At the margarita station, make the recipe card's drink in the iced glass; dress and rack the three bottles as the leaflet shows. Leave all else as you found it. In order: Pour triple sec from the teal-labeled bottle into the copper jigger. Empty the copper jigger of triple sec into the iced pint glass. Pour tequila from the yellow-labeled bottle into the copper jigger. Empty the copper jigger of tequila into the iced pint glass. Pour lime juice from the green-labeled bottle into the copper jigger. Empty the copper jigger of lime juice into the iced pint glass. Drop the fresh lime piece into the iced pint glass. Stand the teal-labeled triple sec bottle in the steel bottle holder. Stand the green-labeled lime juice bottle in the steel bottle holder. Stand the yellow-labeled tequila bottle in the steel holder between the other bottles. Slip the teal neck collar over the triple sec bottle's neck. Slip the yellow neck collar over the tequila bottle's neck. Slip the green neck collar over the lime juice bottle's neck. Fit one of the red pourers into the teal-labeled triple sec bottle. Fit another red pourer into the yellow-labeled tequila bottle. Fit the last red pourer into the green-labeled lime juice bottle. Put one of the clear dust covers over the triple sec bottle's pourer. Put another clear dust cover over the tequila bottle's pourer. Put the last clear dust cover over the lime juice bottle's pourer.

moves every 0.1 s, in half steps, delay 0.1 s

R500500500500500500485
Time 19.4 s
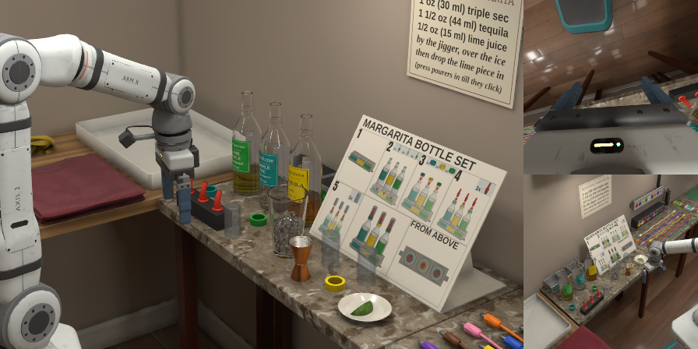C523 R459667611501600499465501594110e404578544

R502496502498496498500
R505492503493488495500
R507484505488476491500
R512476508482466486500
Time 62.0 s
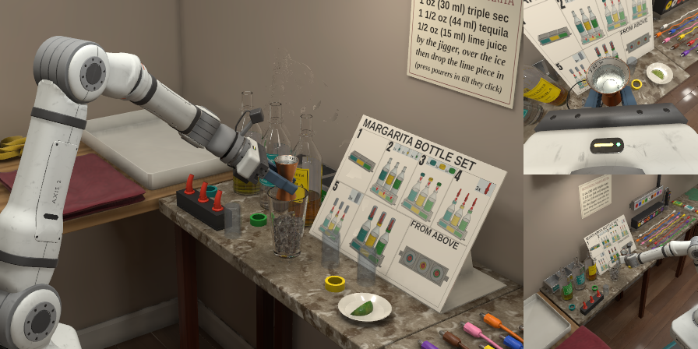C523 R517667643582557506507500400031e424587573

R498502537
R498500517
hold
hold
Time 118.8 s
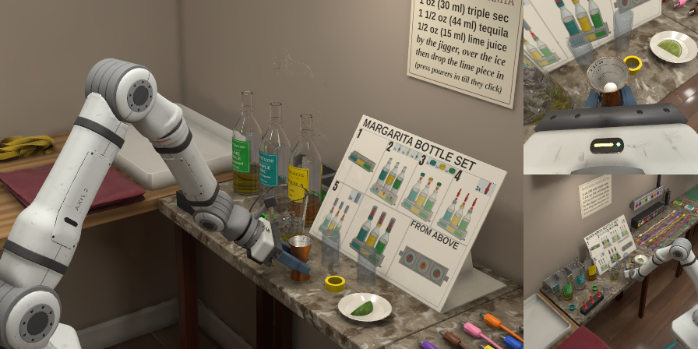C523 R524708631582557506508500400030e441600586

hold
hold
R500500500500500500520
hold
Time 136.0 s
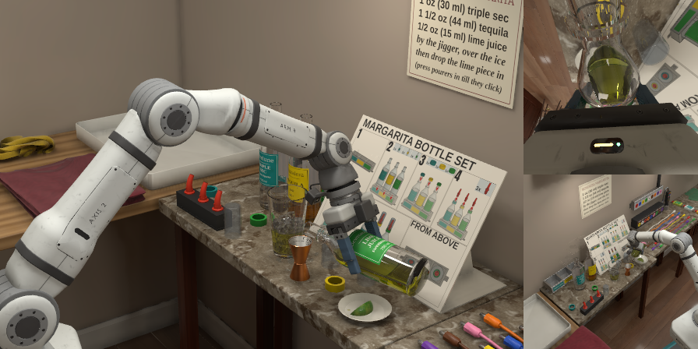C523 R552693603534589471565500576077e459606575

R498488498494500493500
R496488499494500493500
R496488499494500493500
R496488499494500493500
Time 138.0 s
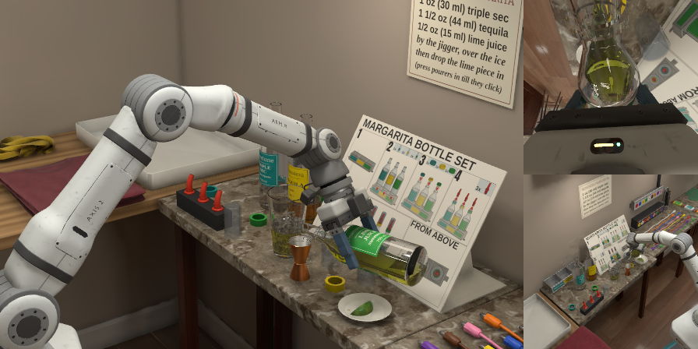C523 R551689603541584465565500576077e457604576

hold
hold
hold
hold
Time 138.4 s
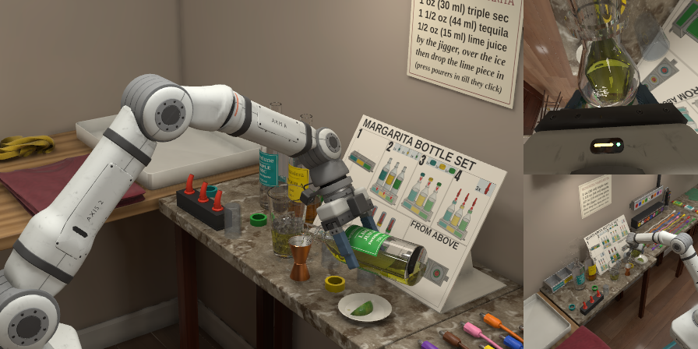C523 R551689603540584465565500576077e457604576

R498494498
R498492498499500496500
hold
hold
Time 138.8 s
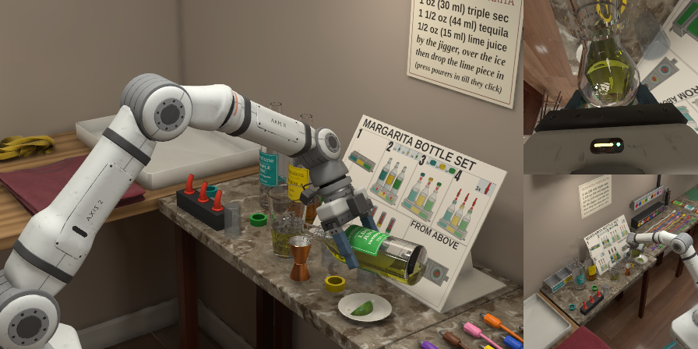C523 R551689603541584465565500576077e456604576

hold
hold
hold
hold
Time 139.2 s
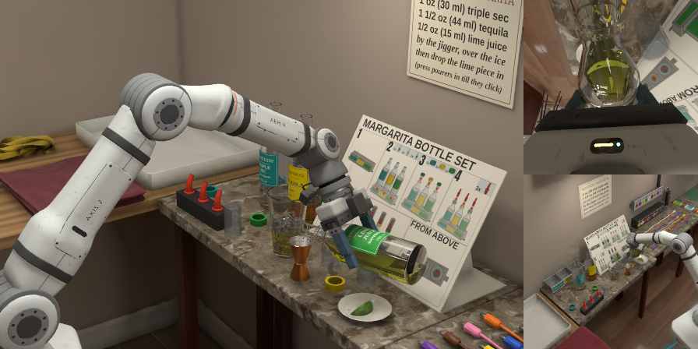C523 R551689603542584465565500576077e456604576

hold
hold
hold
hold
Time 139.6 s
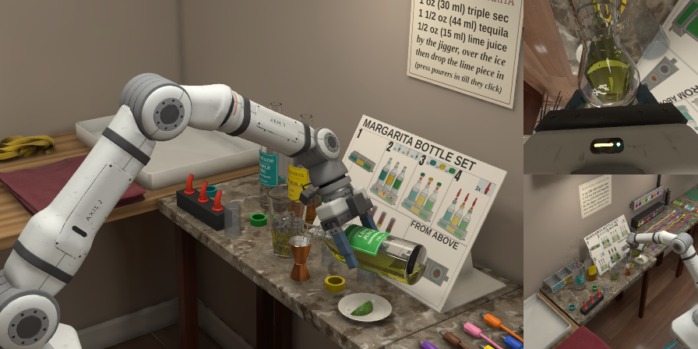C523 R551689603542584465565500576077e456604576

hold
hold
hold
hold
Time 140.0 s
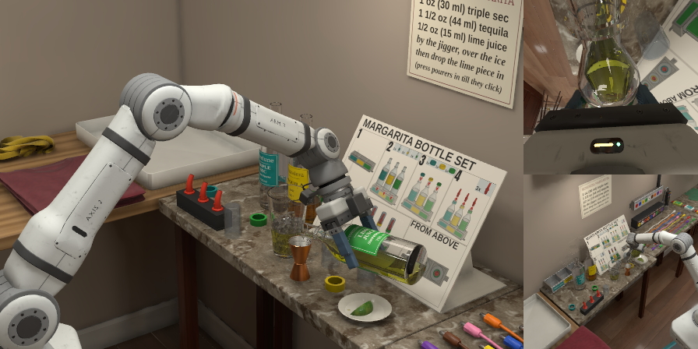C523 R551689603542584465565500576077e456604576

hold
hold
hold
hold
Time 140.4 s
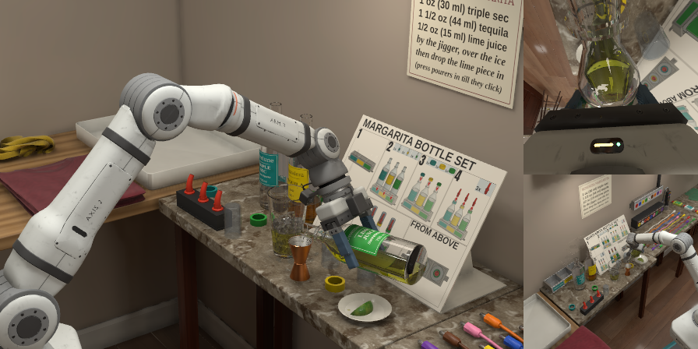C523 R551689603542584465565500576077e456604576

hold
hold
hold
hold
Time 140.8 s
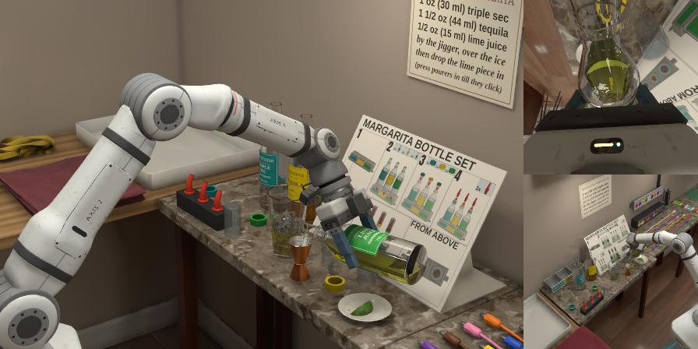C523 R551689603542584465565500576077e456604576

hold
hold
hold
hold
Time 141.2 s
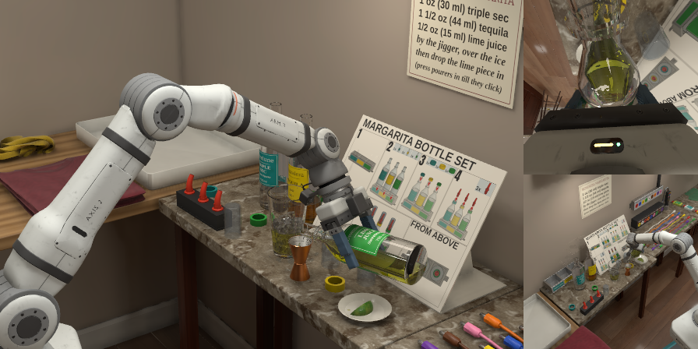C523 R551689603542584465565500576077e456604576

hold
R498496500500500500500
R498504500503500505500
R498512500506500509500
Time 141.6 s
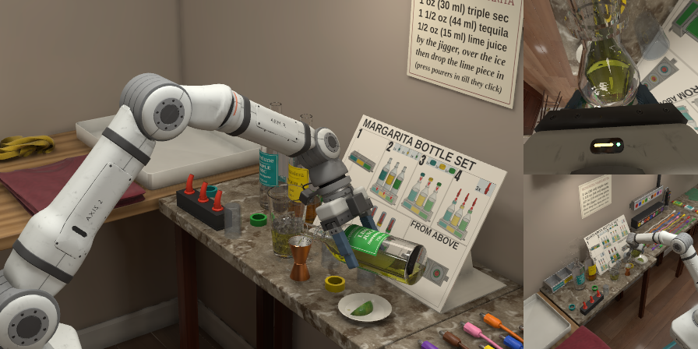C523 R551689603541584465565500576077e456604576

R500516500509500510500
R498512500508500508500
R498504500
hold
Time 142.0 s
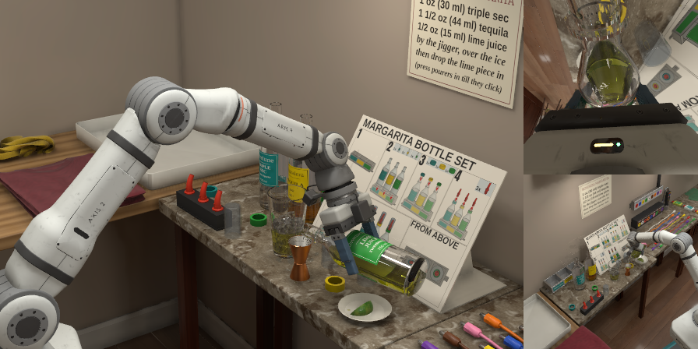C523 R551693603534589470565500576077e459605575

hold
hold
hold
hold
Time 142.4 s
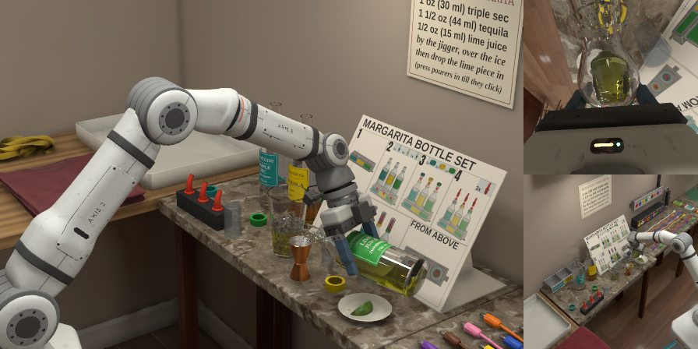C523 R551693603534589470565500576077e459605575

hold
hold
hold
hold
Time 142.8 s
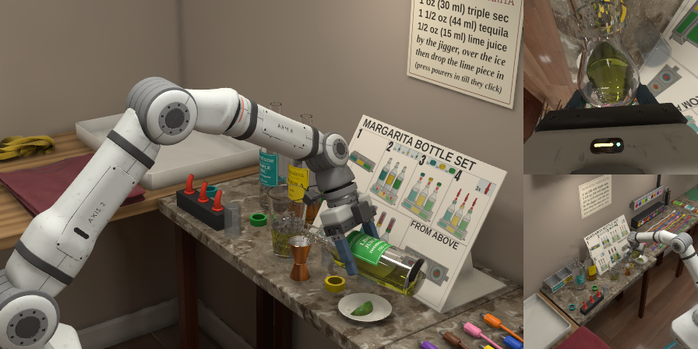C523 R551693603534589470565500576077e459605575

hold
hold
hold
hold
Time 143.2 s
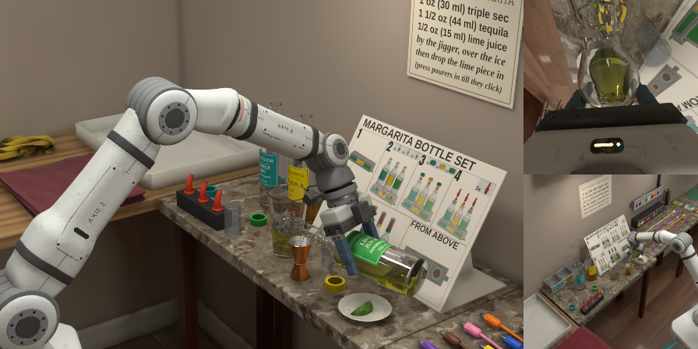C523 R551693603534589470565500576077e459605575

hold
hold
hold
hold
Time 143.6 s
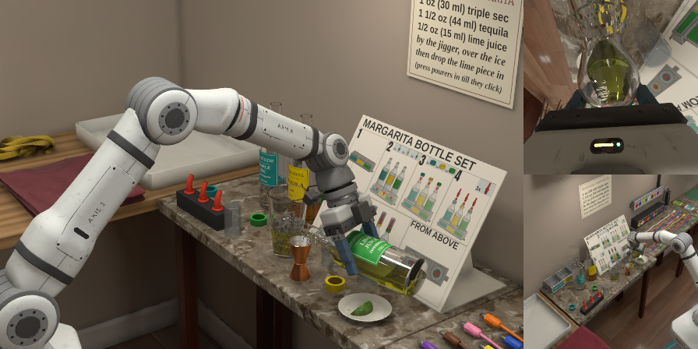C523 R551693603534589470566500576077e459605575

hold
hold
hold
hold
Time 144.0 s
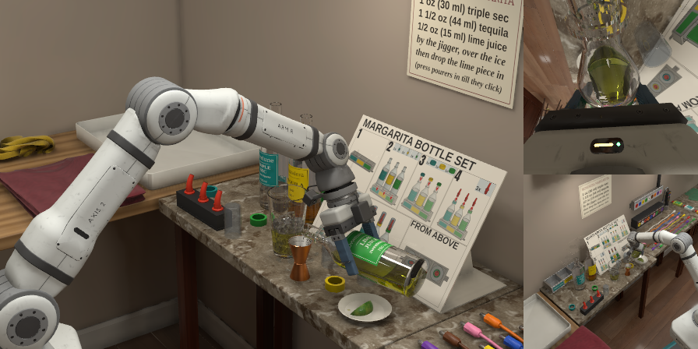C523 R551693603534589470565500576077e459605575

hold
hold
hold
hold
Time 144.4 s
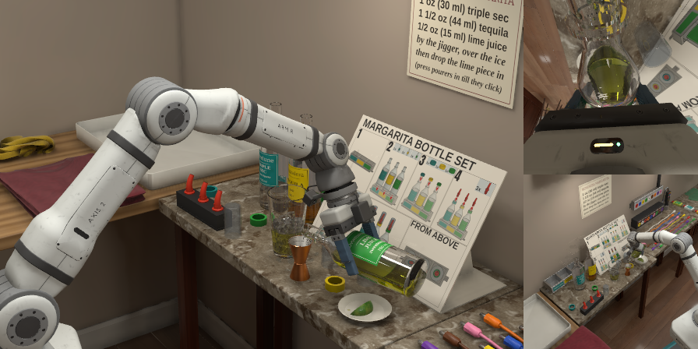C523 R551693603534589470565500576077e459605575

hold
hold
hold
hold
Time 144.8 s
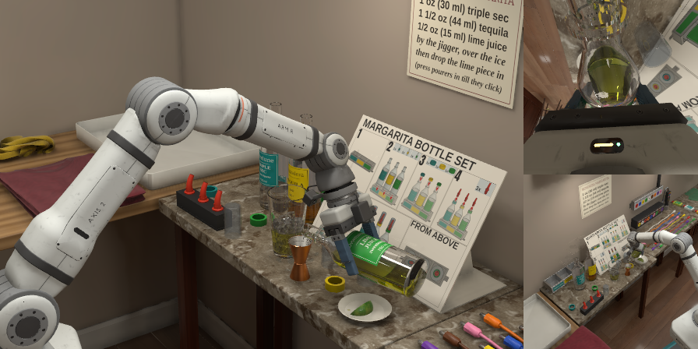C523 R551693603534589470565500576077e459605575

hold
hold
hold
R498498502506500507500
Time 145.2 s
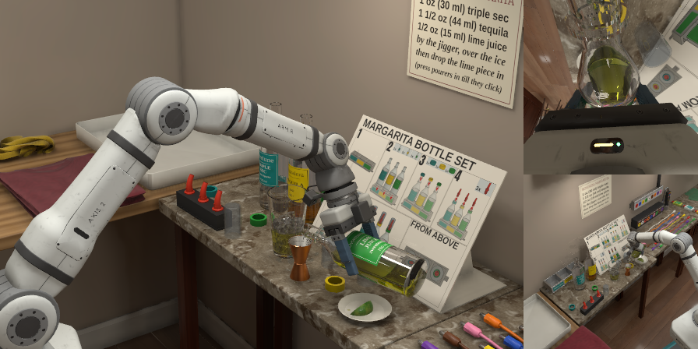C523 R551693603534589470565500576077e459605575

R499500504513500513500
R495484505522500526500
R489462513526496533500
R479442525522484532500
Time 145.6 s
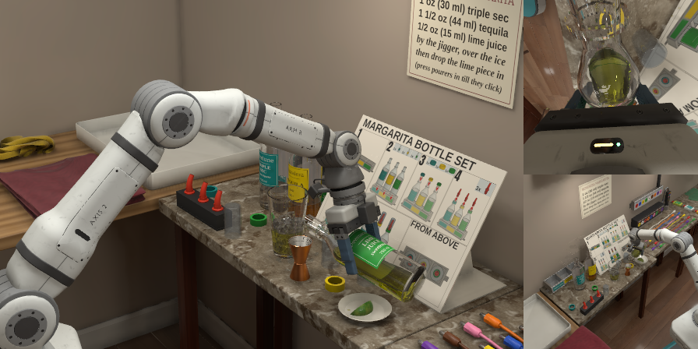C523 R550692604521596481566500576077e461606573

R467440536510468524500
R459446544495454513500
R457456547485446505500
R458464549482442500500
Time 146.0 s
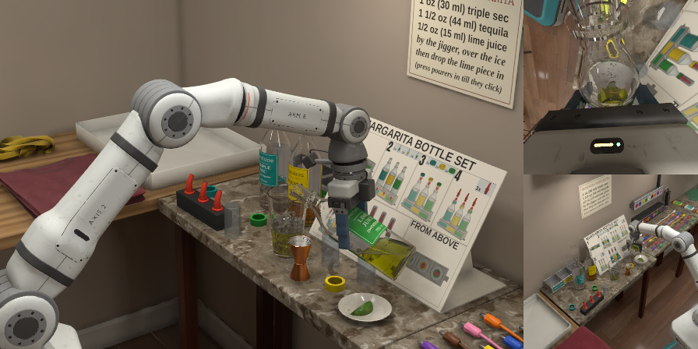C523 R544682611509599488545507589077e461605572

R458462549481442498500
R457460547481442498500
R458462549481444498500
R458464551481444496500
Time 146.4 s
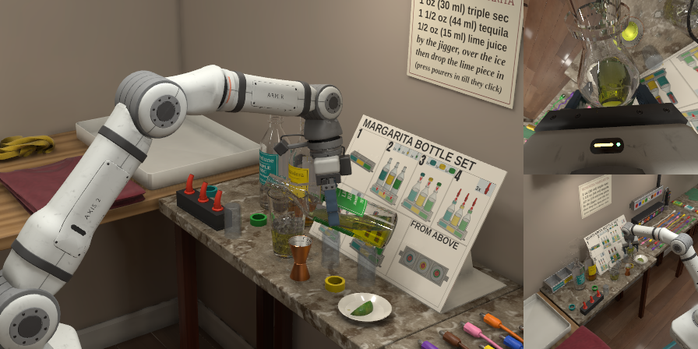C523 R536676620514597481510517598077e454603578

R458462551480444494500
R456462551482442494500
R458464551482442494500
R459464552484444493500
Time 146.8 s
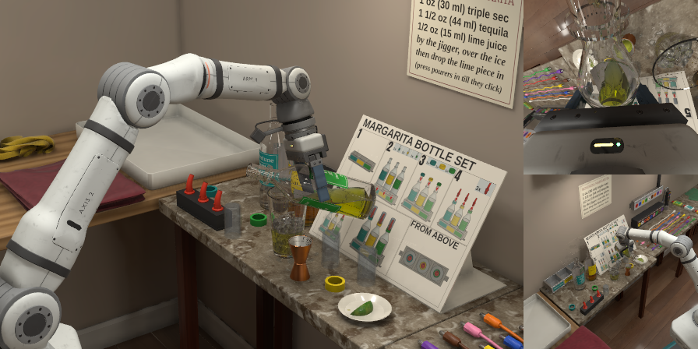C523 R527669632527593476467532589077e447600582

R457466555484444493500
R457470555484444493500
R457472555484442491500
R459474556486442491500
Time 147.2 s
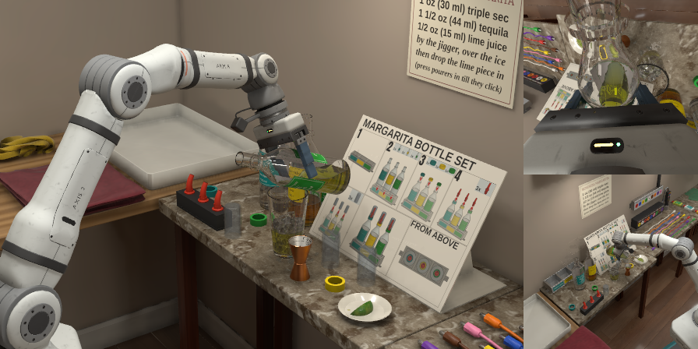C523 R520664641538590478440542568077e439597584

R459476556486442491500
R460480558484444491500
R458484561484444491500
R459486565484444491500
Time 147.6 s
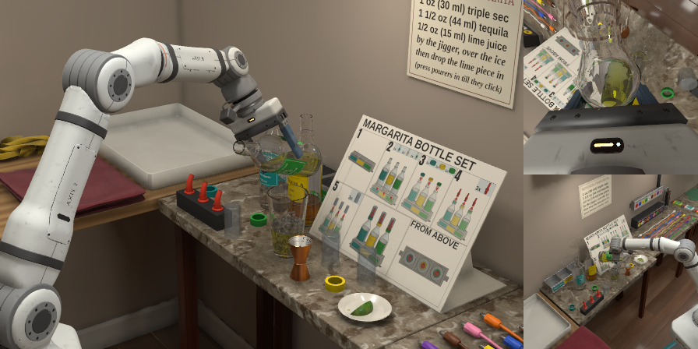C523 R511659655551585486420553528077e432595586

R461488564483444489500
R464492566483444489500
R462496568481444488500
R463498572481444488500
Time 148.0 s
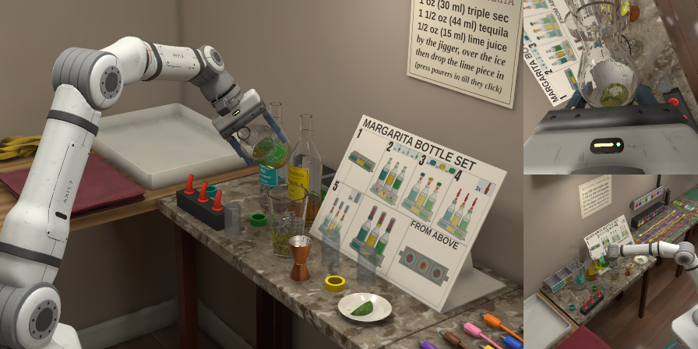C523 R503658668559581498420558487077e427595588

R464500576481446488500
R468504577478446486500
R469506579478446484500
R469508581478448484500
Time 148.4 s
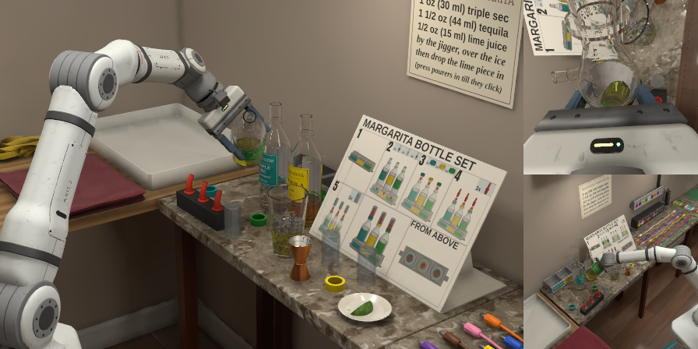C523 R496660684565576509438559448077e424598594

R470510585478448484500
R474514586478448483500
R479516587477448479500
R483518588476450477500
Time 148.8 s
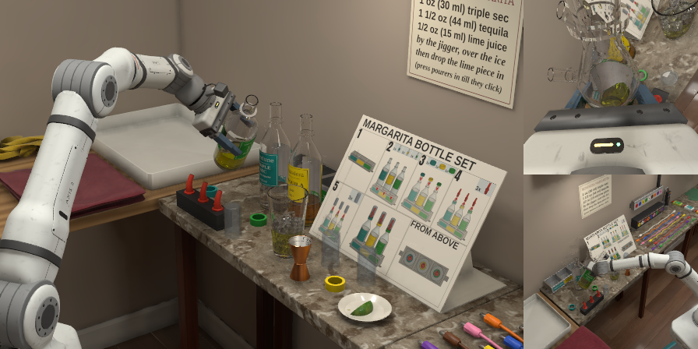C523 R491663701568571521469553421077e422603602

R485520589476450477500
R491522588476452477500
R495522585476452475500
R504522579477452472500
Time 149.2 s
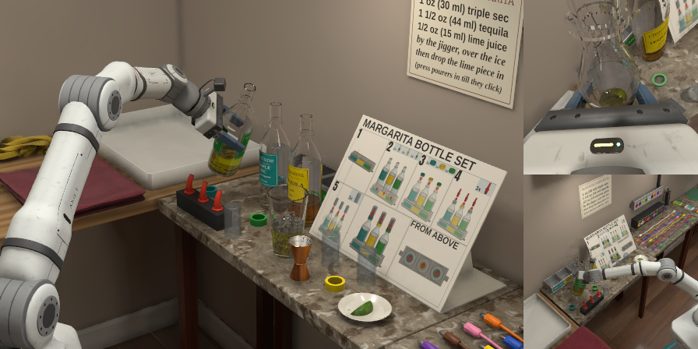C523 R489668720570564532507538408077e422613612

R511524575479450472500
R518524572481450471500
R523524566483452471500
R524524562485452471500
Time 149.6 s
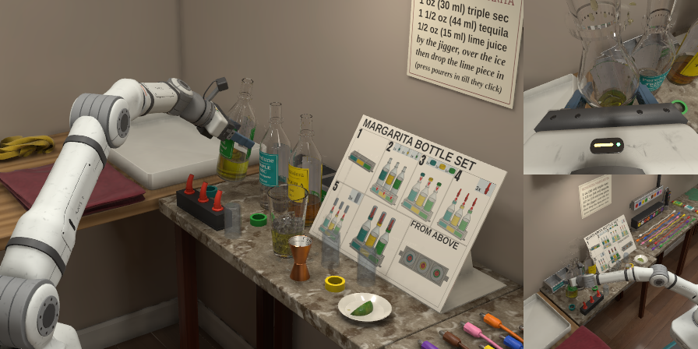C523 R491674736569556546545518412077e424625620

R523524554486456473500
R517534537489468480500
R511542520495482489500
R504538507499492496500
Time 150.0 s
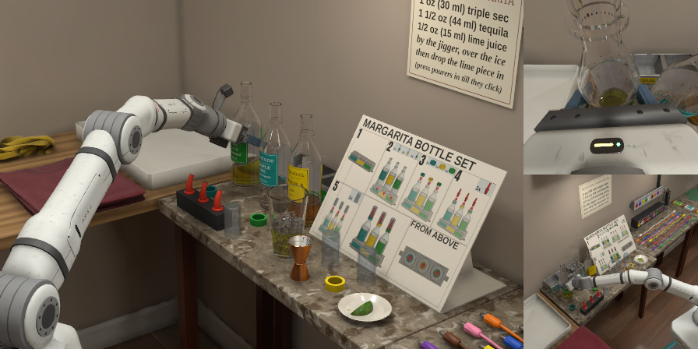C523 R495681746563550559568500427077e428634624

R502524500
R499510496
hold
hold
